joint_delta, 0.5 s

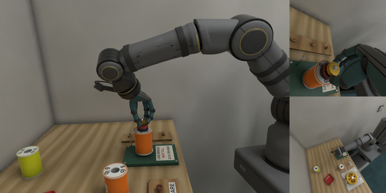R joints -9 37 -22 70 -16 99 128, 469 -121 127, -1 0 -100, -76 -65 1, 22, tips 9 24 103, 20 62 106, 3 55 104. Torso joints 507. Base. Camera 520 452 366, -11 -96 -27, -99 13 -6

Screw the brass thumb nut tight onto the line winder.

R456353523711354274301514t505491501i500500500m503508500 B500500500
